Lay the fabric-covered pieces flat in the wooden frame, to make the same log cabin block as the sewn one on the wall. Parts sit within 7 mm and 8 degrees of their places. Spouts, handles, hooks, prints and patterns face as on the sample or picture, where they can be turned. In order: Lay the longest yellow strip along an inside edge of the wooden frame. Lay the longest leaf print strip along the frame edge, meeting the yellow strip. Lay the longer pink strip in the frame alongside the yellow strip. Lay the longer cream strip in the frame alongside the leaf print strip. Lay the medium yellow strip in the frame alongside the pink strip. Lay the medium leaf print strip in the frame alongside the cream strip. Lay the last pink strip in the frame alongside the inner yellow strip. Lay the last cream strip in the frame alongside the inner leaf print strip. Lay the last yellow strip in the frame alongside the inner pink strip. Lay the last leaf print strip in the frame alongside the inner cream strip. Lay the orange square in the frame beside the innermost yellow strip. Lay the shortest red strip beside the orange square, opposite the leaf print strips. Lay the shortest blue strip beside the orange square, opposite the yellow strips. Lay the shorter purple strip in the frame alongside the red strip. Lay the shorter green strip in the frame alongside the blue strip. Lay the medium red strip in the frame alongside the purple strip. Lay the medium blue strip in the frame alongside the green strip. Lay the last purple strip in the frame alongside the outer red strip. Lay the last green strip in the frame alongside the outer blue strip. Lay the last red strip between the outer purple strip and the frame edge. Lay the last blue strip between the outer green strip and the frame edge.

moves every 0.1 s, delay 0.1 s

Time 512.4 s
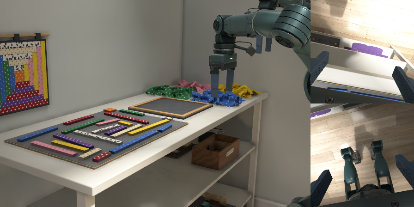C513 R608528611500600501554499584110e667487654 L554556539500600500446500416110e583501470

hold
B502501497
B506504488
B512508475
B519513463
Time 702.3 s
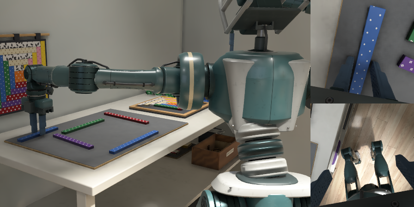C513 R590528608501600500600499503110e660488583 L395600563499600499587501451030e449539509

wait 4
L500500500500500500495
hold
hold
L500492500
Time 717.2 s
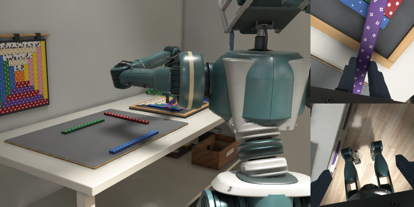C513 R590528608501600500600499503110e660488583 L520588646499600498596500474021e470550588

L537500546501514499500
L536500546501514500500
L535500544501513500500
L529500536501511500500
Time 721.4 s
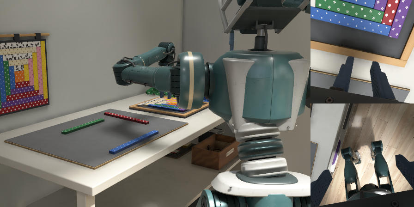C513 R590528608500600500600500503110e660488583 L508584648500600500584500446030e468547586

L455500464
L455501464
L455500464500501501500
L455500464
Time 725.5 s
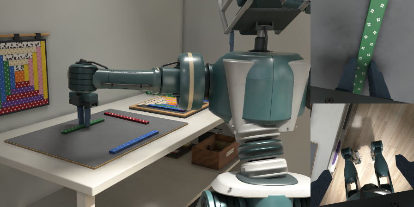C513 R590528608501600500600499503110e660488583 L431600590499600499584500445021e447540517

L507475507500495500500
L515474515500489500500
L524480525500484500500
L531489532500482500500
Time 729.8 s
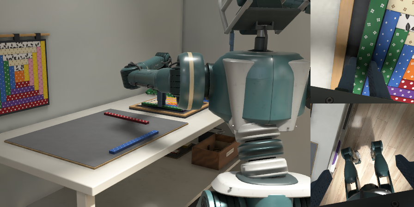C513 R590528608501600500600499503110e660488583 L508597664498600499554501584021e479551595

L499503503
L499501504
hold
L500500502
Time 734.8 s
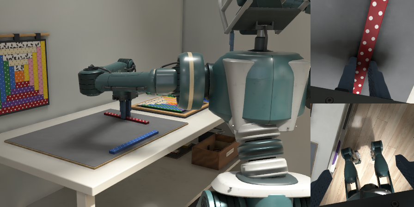C513 R590528608501600500600499503110e660488583 L469600621499600499561501579021e448549550

L508475506500506500500e501495509
L516474512500512500500e504495519
L525480519500517500500
L531489523500519500500
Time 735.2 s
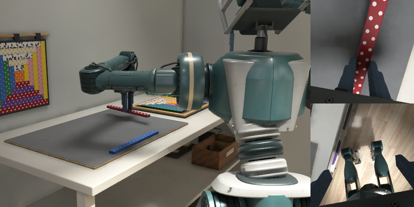C513 R590528608501600500600499503110e660488583 L473591624499600500568501574021e449547553

L535496526500520500500
L536499526500520500500
L536500527500520499500
L535500526500520499500
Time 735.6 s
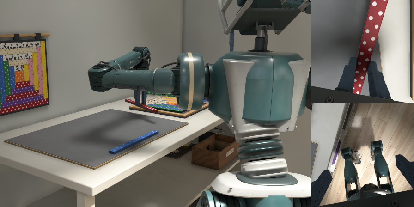C513 R590527608501600500600499503110e660488583 L487588633499600499586501552021e454548567

L535500526501520500500
L535500526501520500500
L535500526500520500500
L535500526500520500500
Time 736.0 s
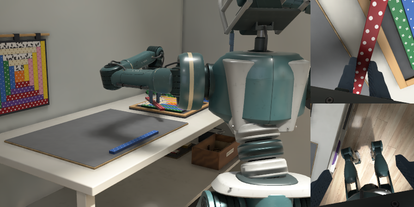C513 R590527608501600500600499503110e660488583 L502588644499600499597501525021e463549581

L535500527500520500500
L535500527501520500500
L535500526501520500500
L535500526501520500500
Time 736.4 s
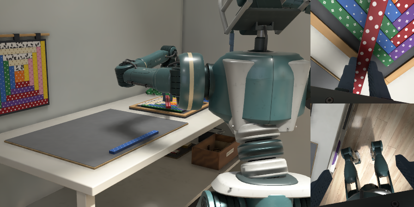C513 R590528608501600500600499503110e660488583 L517588654499600499600501496021e476548593

L535500526500520500500
L536500527500520500500
L535500526500520500500
L533500525501518500500
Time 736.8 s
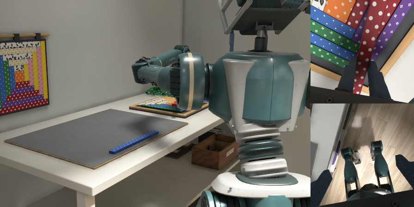C513 R590528608501600500600499503110e660488583 L532588664499600499595501468021e492547603

L527500520501515500500
L519500515501511500500
L510500508501506500500
hold
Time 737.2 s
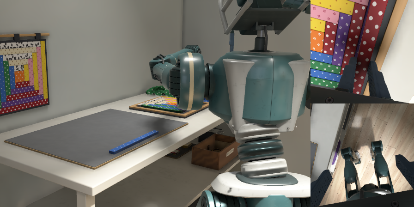C513 R590528608501600500600499503110e660488583 L543588672498600499585501448021e507544608

hold
hold
L502503499499500499500
L505508497
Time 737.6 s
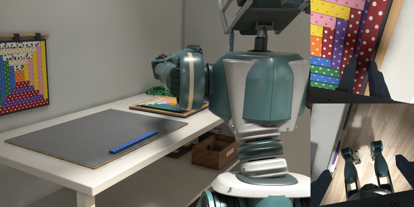C513 R590528608501600500600499503110e660488583 L544588673498600500584501446021e509544608

L508514495
L509517494
L507515496
L505511498
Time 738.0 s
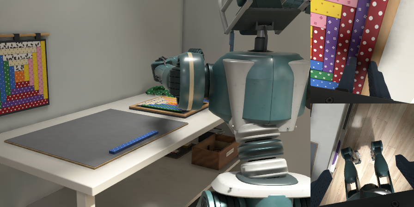C513 R590528608501600500600499503110e660488583 L548594671499600499584500446021e508548608

hold
L501502499
hold
hold
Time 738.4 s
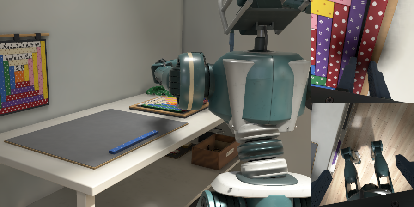C513 R590528608501600500600499503110e660488583 L548596671499600499584500446021e508549608

L500502500500499500500
L500504500
L499504501
L498502502
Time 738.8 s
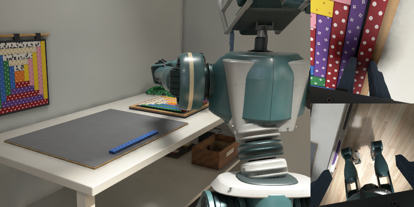C513 R590528608501600500600499503110e660488583 L548597671499600499585500447021e508549608

L498501502
L498500501
L499500500
L500501500
L500501501500499501500
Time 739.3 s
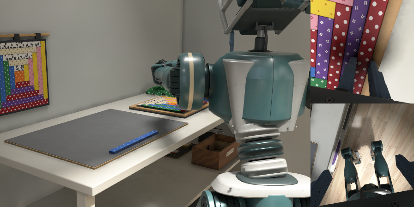C513 R590528608501600500600499503110e660488583 L548598671499600499584500446021e508549608

L501502502
L501501503
hold
hold
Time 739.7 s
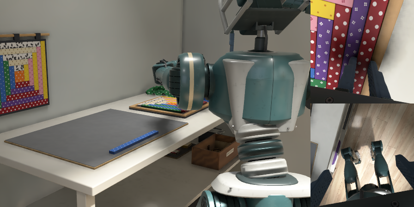C513 R590528608501600500600499503110e660488583 L548598672499600499585501447021e510549608

L499500501500500500510
L500500501500500500505
L500500500
hold
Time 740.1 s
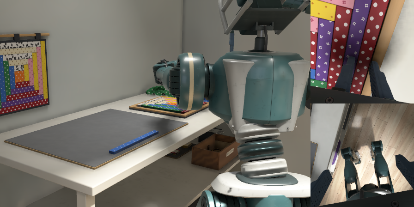C513 R590528608501600500600499503110e660488583 L548598672499600499585501447026e510549608

hold
L500500500
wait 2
L500492500500500500504
L499483499
L495472493500501500500
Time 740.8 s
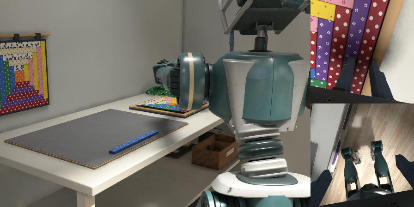C513 R590528608501600500600499503110e660488583 L548597672498600499585501447026e510549608

L489467484500503500500
L479472472500504500500
L472483461500505500500
L468493455500505499500
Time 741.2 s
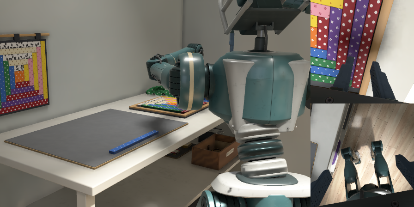C513 R590528608500600500600500503110e660488583 L542585664498600499582501443030e495544604

L467498453500505500500e446499471
Re500499500 L467501453499505500500e451494467
L467501453499505500500e455497465
L467502453499505500500e459502462
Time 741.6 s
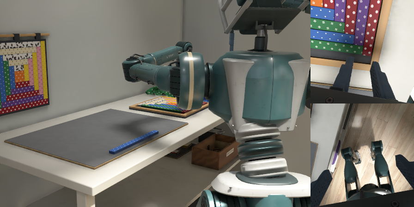C513 R590528608500600500600500503110e660488583 L528584646499600500578501437030e473544591

L467501454499505500500e463502460
L467501454499505500500e466501458
L467500454499505500500
L467501453499506500500
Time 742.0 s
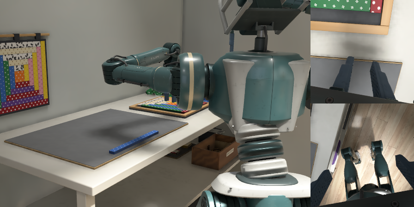C513 R590527608500600500600500503110e660488583 L513584627499600500573501432030e458544574

L467501453499506500500
L467501454499505500500
L467500454499505500500
L467501454499505500500
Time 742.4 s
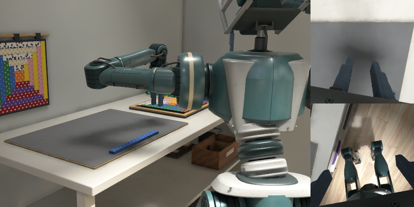C513 R590528608500600500600500503110e660488583 L499584609499600500568501427030e448544552

L467501454500505500500
L468500455500505500500
L467500455499505500500
L468500455499505500500
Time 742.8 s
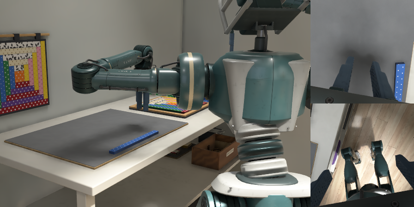C513 R590528608500600500600500503110e660488583 L486584592499600500563501422030e446543530

L467500455500505500500
L468500456500505500500e522501437
L470500458499505501500
L476500466499504501500
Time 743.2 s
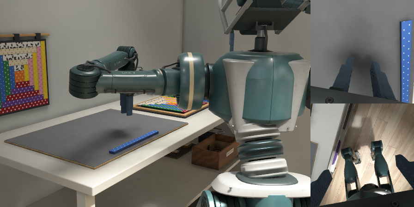C513 R590527608500600500600500503110e660488583 L470584572500600500557500418030e454542497

L483500475499503500500
L490500487
hold
hold
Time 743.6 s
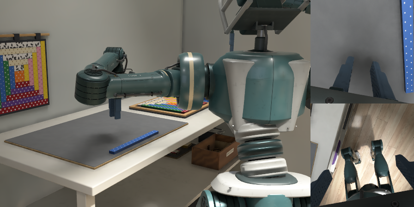C513 R590528608501600500600499503110e660488583 L464584563500600500553500415030e458542490

hold
L500500500
B501499501
B504496508
B509490522
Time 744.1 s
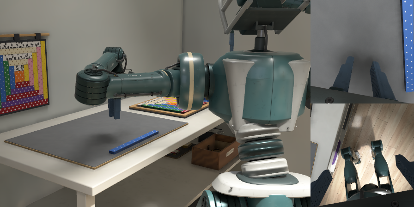C513 R590527608501600500600499503110e660488584 L464584563500600499554500416030e459542489

B516483539
B523477554
B528473564
B530470571
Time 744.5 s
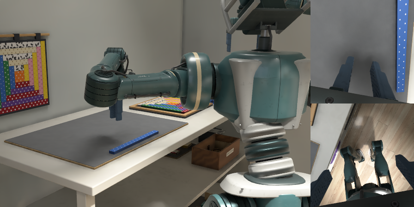C513 R588527614501600500599499513110e659488597 L466584558500600499562500421030e468542484

B531469574
B531469572
B529472566
B524477556
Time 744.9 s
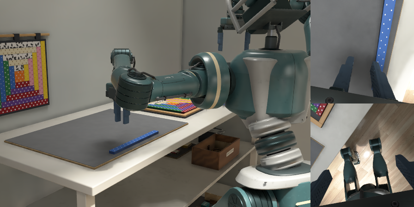C513 R579528629500600500594499535110e651488631 L474584546500600499578500438030e495542474

B517482543
B510489527
B504495511
hold
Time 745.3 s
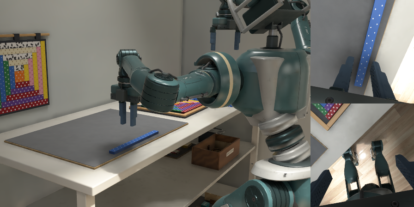C513 R574528635500600500589500546110e646488642 L478584541500600499585500447030e505542471

hold
hold
hold
L500501500
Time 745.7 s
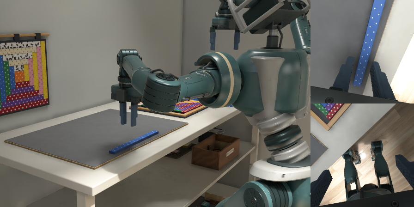C513 R573528635500600500589499545110e647488642 L478584541500600499585500447030e504542471

L502504502
L504509504
L507517507
L510524509
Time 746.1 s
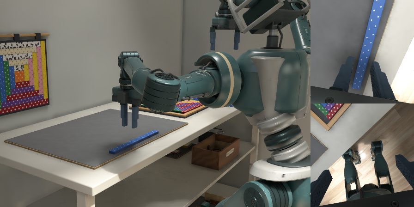C513 R574528635500600500589499545110e647488642 L479586542500600499585500447030e504542471

L511527510
L510527509
L506521506
L503514503e499501499
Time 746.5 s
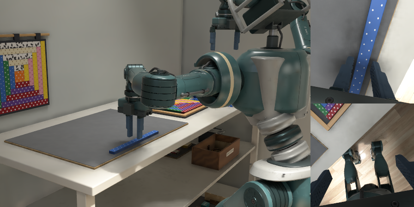C513 R573528635500600500589499545110e647488642 L484598545500600499584500446030e502541473

L501507501e500502499
Le500504499
hold
L500500500500500500487
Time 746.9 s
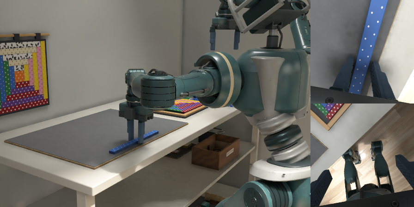C513 R573527635500600500589499545110e647488642 L484600546500600499584500446030e502541473

L500500500
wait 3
L500500500500500500495
hold
hold
L500492499
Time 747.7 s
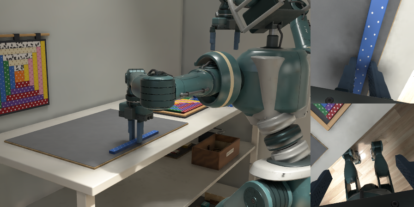C513 R574528635500600500589499545110e647488642 L484600546500600499584500446021e502542473

L500483501
L502475511500495501500
L504473523500489500500
L506480536500485500500
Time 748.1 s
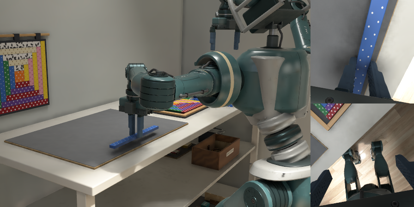C513 R574527635500600501589499545110e647488642 L485592548499600499587501451021e498542476

L507489546500482500500
L509496551500481500500
L509499552501480500500
L509500552501480500500
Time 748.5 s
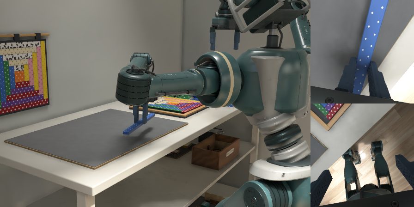C513 R573528635500600501589499545110e647488642 L488588565499600499596500471021e483542490

L508500552501480500500
L508500552501480500500
L509500552501480500500
L509500552501480500500
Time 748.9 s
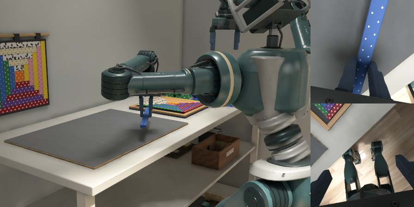C513 R573528635500600501589499545110e647488642 L492588586499600499600501499021e471544515

Re500501500 L509500552500480500500e491502557
L508500552500480500500
L508499552501481500500
L509499552501481500500
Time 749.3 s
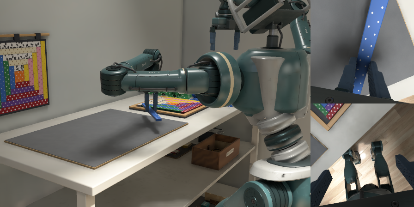C513 R574528635500600501589499545110e647488642 L497588610499600499595501530021e468546545

L509500552501480500500
L509500552501480500500
L508500552501480500500
L508500552500481500500
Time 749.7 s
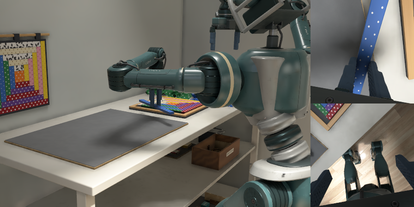C513 R574528635500600501589499545110e647488642 L501588629499600499585501553021e472546561

L508500552500481500500
L508500551501481501500
L508500548501482501500
L506500540501485500500
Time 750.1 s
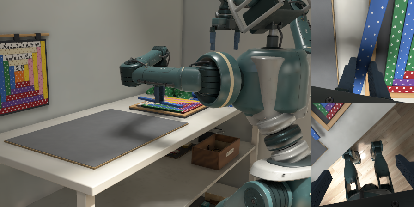C513 R573528635500600501589499545110e647488642 L506588653499600499565502576021e484545585

L504500529500489500500
L501500515500494500500
hold
L499499500501500500500
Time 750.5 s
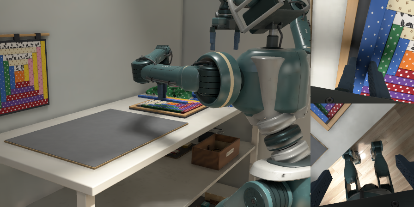C513 R574528635500600501589499545110e647488642 L508588663499600498554502584021e490544591

hold
L499501500
L498504498
L497509495
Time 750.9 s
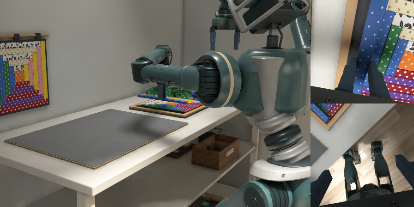C513 R574528635500600500589499545110e647488642 L508588663499600499554501584021e489544591

L495514492
L493518491500500501500
L494516492
L497511495
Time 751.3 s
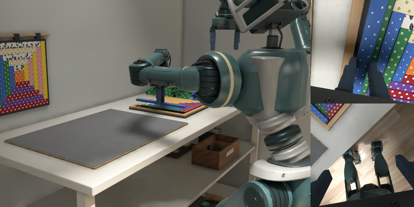C513 R573528635500600500589499545110e647488642 L506594660498600499554502584021e486548588

L499506498
hold
L500500500
hold
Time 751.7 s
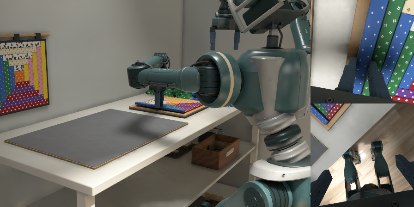C513 R574528635500600500589499545110e647488642 L505597659498600499554502584021e486549587

L500500500
L501502500
L502505500
L502505501
L501503502
L501501502
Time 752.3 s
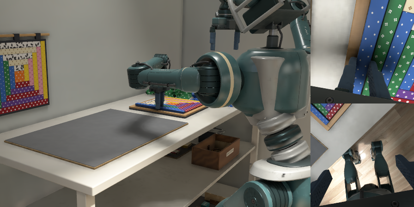C513 R573528635500600500589499545110e647488642 L506598659498600499554502584021e486549587

L501500502
hold
L500500500499500499500
L500501500
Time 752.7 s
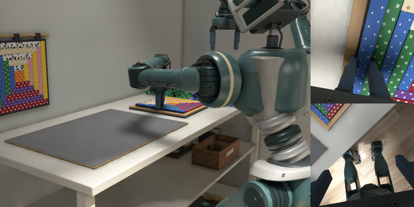C513 R573528635500600500589499545110e647488642 L506598660498600499554502584021e486549588

L500502500499500498500
L499502501
L498501501
L498500502
